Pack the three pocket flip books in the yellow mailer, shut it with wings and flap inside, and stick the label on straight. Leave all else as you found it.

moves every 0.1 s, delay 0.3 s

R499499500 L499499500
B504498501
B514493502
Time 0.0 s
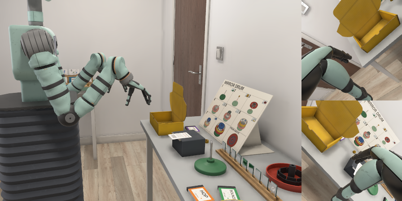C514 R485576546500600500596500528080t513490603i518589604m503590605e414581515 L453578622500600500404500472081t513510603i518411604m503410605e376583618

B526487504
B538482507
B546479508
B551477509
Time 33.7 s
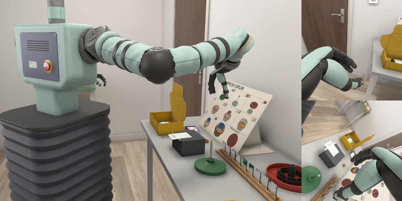C514 R562550485513599505459500591072t512497604i517582605m504582605e510519424 L419573647557567453436500423024t513479604i518442605m503442605e357574587

B476471577
B477472575
B478474572
B479475568
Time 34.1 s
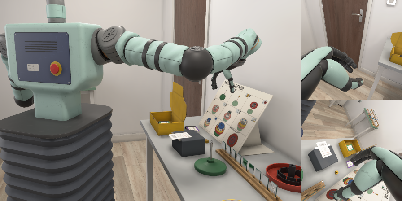C514 R570550504511599508440500580072t512497604i517582605m504582605e529519432 L395573631566567466455500411024t513479604i518442605m503442605e348574564

B480477563
B481479558
B483481553
B485483547
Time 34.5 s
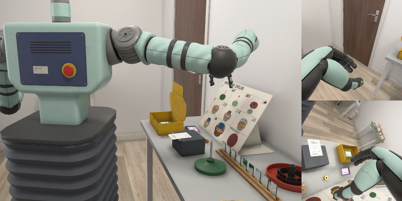C514 R573550525509599510424500565072t512497604i517582605m504582605e550519446 L375573611572567482475500403024t513479604i518442605m503442605e344574534

B487485541
B489488534
B492490526
B494493519
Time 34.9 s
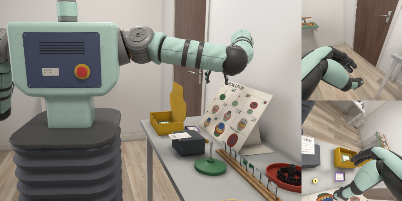C514 R572550540507599512415500552072t512497604i517582605m504582605e562519459 L363573593574567493491500400024t513479604i518442605m503442605e345574511

B496496512
hold
hold
hold
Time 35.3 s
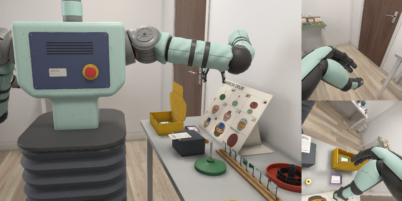C514 R572550548506599512411500545072t512497604i517582605m504582605e568519467 L359573585574567499498500400024t513479604i518442605m503442605e347574500

hold
hold
hold
hold
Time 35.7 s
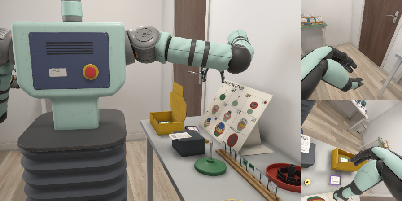C514 R571550548506599512411500545072t512497604i517582605m504582605e569519468 L358573584574567499499500400024t513479604i518442605m503442605e347574499

hold
hold
R499500499 L499501499e495500497
R499505499e500507501 L499506499e483502492
R499511500e499515501 L499512499e474506489
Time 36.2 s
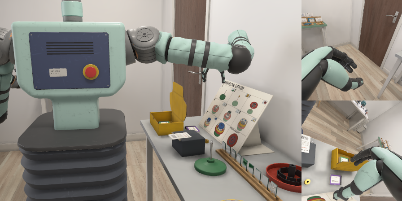C514 R571550548506599512411500545072t512497604i517582605m504582605e569519468 L358573584574567499499500400024t513479604i518442605m503442605e347574499

R499517500e499521502 L499518499e473510489
R499521500e499523501 L499523500e476512490
R499524499e498524501 L499525500e479512492
R499522499499500500500e498522501 L499522499e483513494
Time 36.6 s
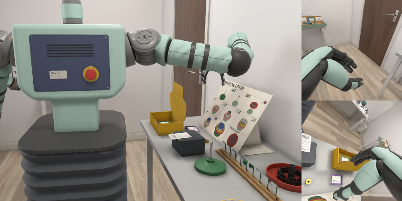C514 R571554548506599512411500545072t512497604i517582605m504582605e568522468 L358577584574567499499500400024t513479604i518442605m503442605e341575496

R499518499e499520502 L499519499e486513496
R500516499e499519501 L499516499e487513498
R500518499e498520501 L499518499e487513498
R499519499e498520500 L499519499499500500500e487513498
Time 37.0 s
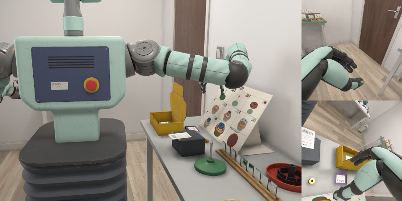C514 R571565548506599512411500545072t512497604i517582605m504582605e568533468 L358588584574567499499499400024t513479604i518442605m503442605e332581492

R499517499e498519500 L499518499e487513498
R499517499e498520501 L500518499e487513498
R499519499e498521501 L499518499e487512498
R500519499e498520501 L499518499501500499500e486510498
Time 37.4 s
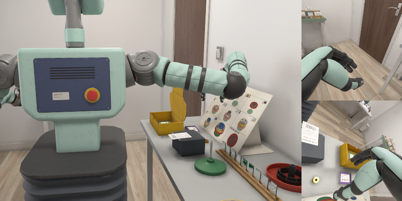C514 R571575548506599511411501545072t512497604i517582605m504582605e567544469 L358598584574567498499499400024t513479604i518442605m503442605e324588491

R500517499e497519500 L500516499e484508498
R499512498501500500500e498517500 L500512498e483506499
R499505498e498511500 L499505499e485499499
R500500498 L499499499501500500500e490493499
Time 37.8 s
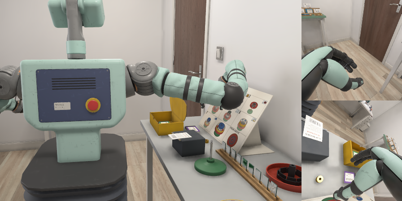C514 R571583548506599511411501545072t512497604i517582605m504582605e566551469 L358606585574567498499499400024t513479604i518442605m503442605e320592490

hold
hold
hold
hold
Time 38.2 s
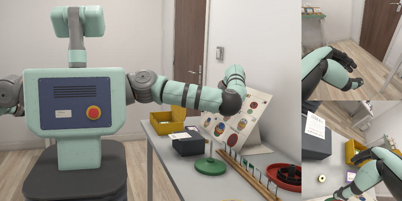C514 R571586548507599512411500545072t512497604i517582605m504582605e565556469 L358609585574567499499500400024t513479604i518442605m503442605e313592490

R497505514500493500500
R494512527500485500500 L500500499
R494514532500482500500
R494513532501482500500
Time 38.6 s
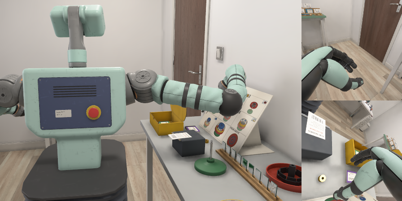C514 R571587549506599512410500544072t512497604i517582605m504582605e566556472 L358609584574567499499500400024t513479604i518442605m503442605e313591490

R493513531501482500500
R493513532501482499500
R493514534501483499500
R492514536501484499500
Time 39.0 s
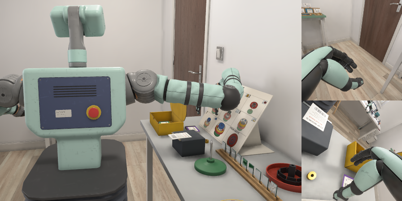C514 R568593564502599513402499517072t512497604i517582605m504582605e569554491 L358610585574567499499500400024t513479604i518442605m503442605e313591490

R492513537501488500500
R491512536501493500500
R490511531501497499500
R491508525
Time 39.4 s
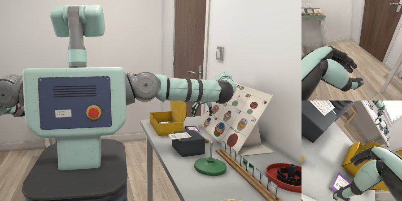C514 R566600577499599513400500494072t512497604i517582605m504582605e568554507 L358610584574567499499500400024t513479604i518442605m503442605e313591490

R494503514
hold
hold
hold
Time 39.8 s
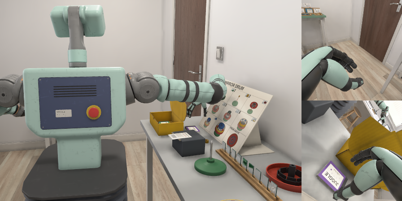C514 R562605591498599513401500487072t512497604i517582605m504582605e564560523 L358610585574567499499500400024t513479604i518442605m503442605e313591490

R494513500
R488528501
R489532501
R492530502
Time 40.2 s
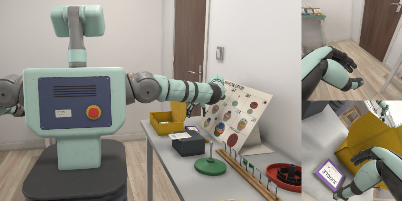C514 R562605593498599514401500487072t512497604i517582605m504582605e563560524 L358610584574567499499500400024t513479604i518442605m503442605e313591489

R496526502
R498521502
R499511500
R499502499
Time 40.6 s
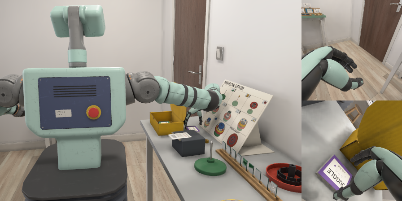C514 R558619594498599514401500487072t512497604i517582605m504582605e561569525 L358610585574567499499500400024t513479604i518442605m503442605e313591490

hold
Rt500503500i500498500m500497500
R500499499500499500500t500508500i500492500m500492500
Rt500512500i500488500m500488500
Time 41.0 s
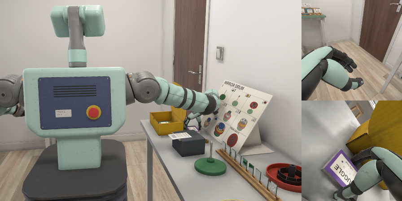C514 R557625594498599514401500487072t512497604i517582605m504582605e559572526 L358610584574567499499500400024t513479604i518442605m503442605e313591489

Rt500502500i500499500m499500500
R500499499t500510500i500493501m500497500
Rt501523498i500485500m500493499
Rt503537492i500475497m500486498
Rt503534491i500474496m500486497
